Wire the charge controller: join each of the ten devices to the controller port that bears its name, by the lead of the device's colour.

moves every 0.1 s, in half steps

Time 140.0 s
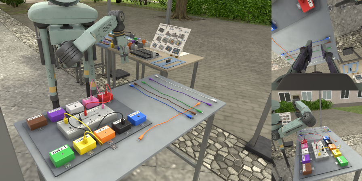C527 R485595541516598507461500592029e430568466

R532500560498424503500e593524531
R532502560498424503500e586518536
R532506560496426502500e576510540
R530512556495426501500e564498541
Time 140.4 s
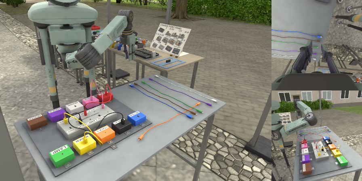C527 R493596554508599512418500558029e449571473

R527526550495422501500e551498536
R523546536495424501500e544514528
R517572523493426500500e531518518
R512592511493426500500e524532507
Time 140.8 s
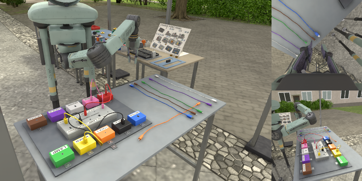C527 R498606562500600509400500504029e459573480

R508604507492426498500e521542503
R507608504493428496500e513534501
R503606502493432496500e512534500
R502590501493440496500
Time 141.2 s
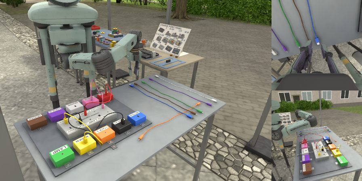C527 R499629563498600502412499452029e463581481

R502564501496458495500
R502534501499476497500
R500516500
R500506500498496499500
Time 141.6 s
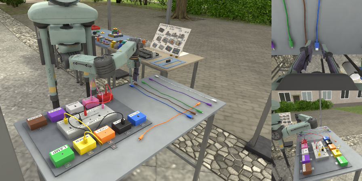C527 R499638564500600500425500434029e464586481

hold
R500500500500500500500
hold
hold
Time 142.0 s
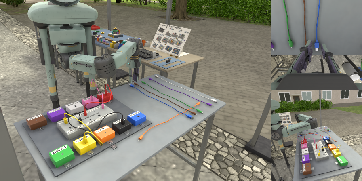C527 R499639564500600500425500433029e464586481

R500510500
R500524500
R500538500500498500500
R500542500
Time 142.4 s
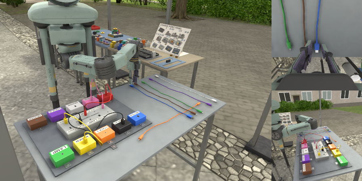C527 R499643564500600500426500433029e465588481

R500536500
R500524500
R500514500
R500506500500500500486
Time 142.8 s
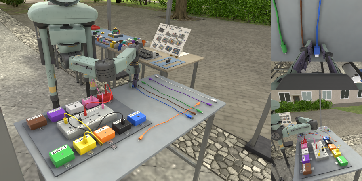C527 R499649564500600500426500433029e465591480

R500502500
hold
hold
hold
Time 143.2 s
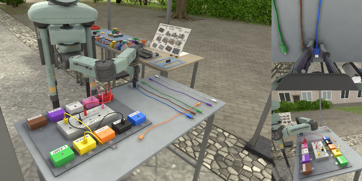C527 R499650564500600500426500433017e465591480

hold
R500482500500500500496
R500460500
R500428500499500497500
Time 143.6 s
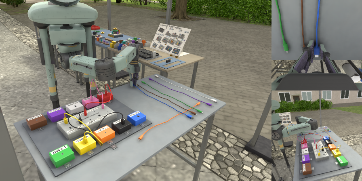C527 R499646564500600500426500433017e465589481

R500400500
R500382496497500498500
R501380487
R501398454497500498500
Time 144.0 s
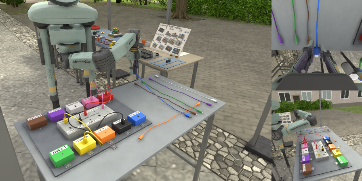C527 R499622562502600498426500433017e462577482

R503428419495500497500e433450464
R504462389495500497500e419474449
R504486377495500497500e417504443
R505500376495500497500e410498448
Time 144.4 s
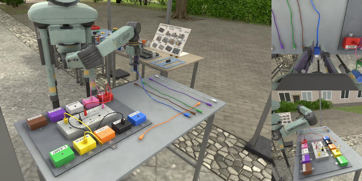C527 R500612541505600496426501433017e447572472

R505502371495502497500e407488458
R504500373495502497500
R506500374495500497500e427516467
R506500374495500497500e422494478
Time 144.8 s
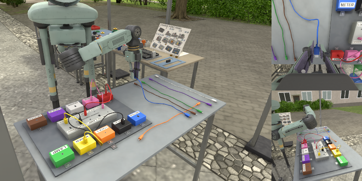C527 R501612514507600493426500433017e428573463

R505500371494500494500e426490485
R503500375494500494500
R504500373495500497500
R505500371495500497500
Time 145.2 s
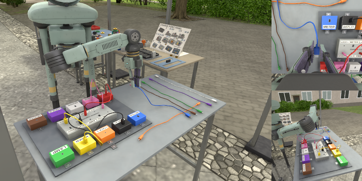C527 R502612486509599490426500433017e415574460

R506500374495500497500
R506500374494500494500
R506500374494500494500
R506502377493500496500
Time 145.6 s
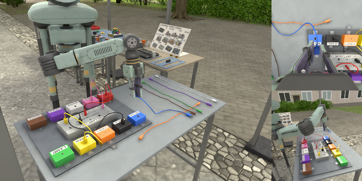C527 R503612459512598487426501433017e409577458

R505510378491500495500
R504542401487500490500
R503576428483502486500
R503594463480500482500
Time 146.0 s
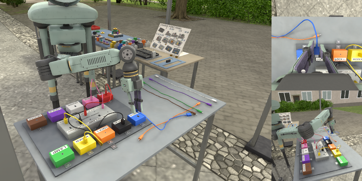C527 R503621436518596479426500433017e405583457

R501592494482500483500
R497582510486500488500e459552495
R495562513492500491500e471542497
R493530512498500496500e482524499
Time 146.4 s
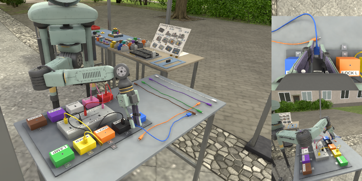C527 R503638436528591469426500433017e396593456

R491504511503500502500e493502500
R491488511508500507500
R490484510510500510500
R487484515512500511500
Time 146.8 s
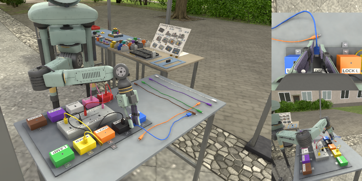C527 R501637438525593473425500433018e396592456

R484486521514500512500
R483492522514498512500
R487492518512498511490
R491480511510500510500
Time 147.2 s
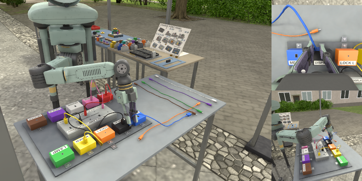C527 R498634441518596480426500433018e398590456

R497460505508500507500
R502428501509502508500
R504406500511506509500
R508410507511528509500
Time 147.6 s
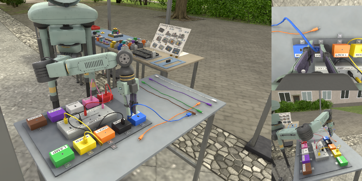C527 R498620442512598487424501435017e403582457

R512428516509550508500
R513456521508564507500
R513482526505570503500
R512496528504574500500
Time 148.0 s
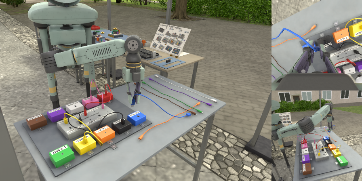C527 R501610446503599490404500473017e412573460

R510500527504574500500
R511500529505574499500
R511502529505572499500
R513504530505574499500e517496503
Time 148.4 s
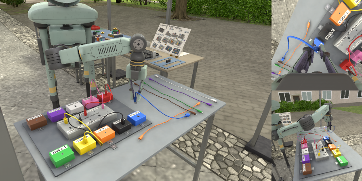C527 R503610452498600494404500528017e416570461

R513512530502572501500e517498503
R511538529493568505500
R510562527485558510500
R507570516483534513500
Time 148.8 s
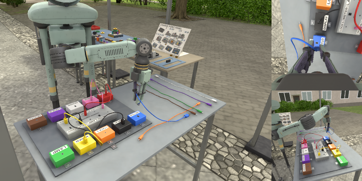C527 R505617458491599491428500570017e421570462

R505570507484514516500
R502552501488504514500
R502532501492500509500
R499516502495500504500
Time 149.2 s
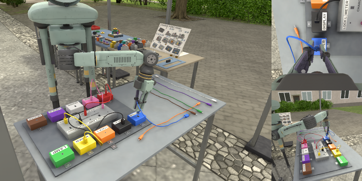C527 R506629459481597483433500574017e428572463

R500510500
R500504500499500502500
R500502500
hold
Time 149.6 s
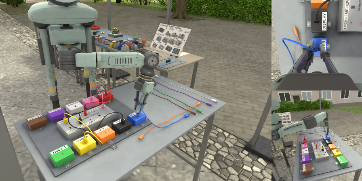C527 R506630459479596482433500574017e428573463

hold
R503496502496500502500
R507494504495500504500
R506496506495500504500
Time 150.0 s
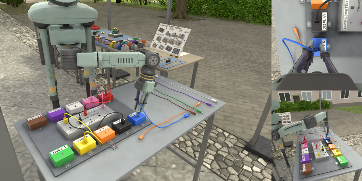C527 R507630460478595480433500574017e430572464

R502498504
R502498501499500502500
hold
hold
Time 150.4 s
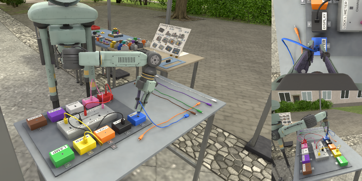C527 R507630460476595479433500574017e432572465

hold
R500502500
R500504500
R500506500
R500508500
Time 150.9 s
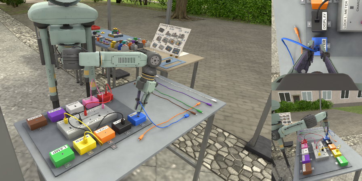C527 R507630460476595479433500574017e432572465

R500512500
R500512500
R500512500
R500510500
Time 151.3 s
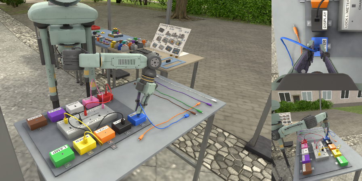C527 R507633460476595479433500574017e432573464

R500512500
R501514498
R501520498
R501524498
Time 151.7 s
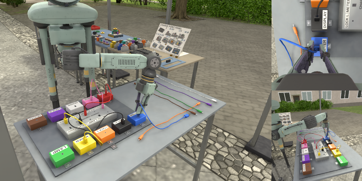C527 R507633460477595478433500574017e432573464

R501526498
R501524498
R501526498
R501528498
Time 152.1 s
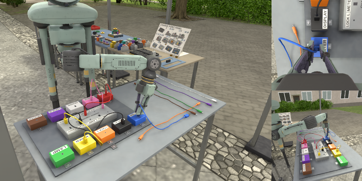C527 R507634460476595478433500575017e432574464

R501530498
R501532498
R502504497500500500500
R503498499
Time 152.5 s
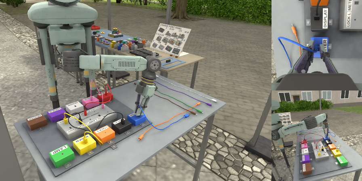C527 R507636460476595479434500575017e432574464

hold
R503496499499498497500
hold
hold
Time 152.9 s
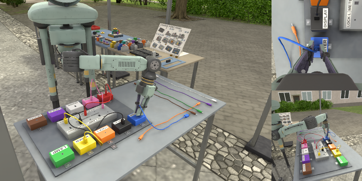C527 R507636460476595479433500574017e432574464

R502494501
R502492501
hold
hold
R500498500500500500500
hold
hold
hold
R500500500
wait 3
R500500500500500500510
hold
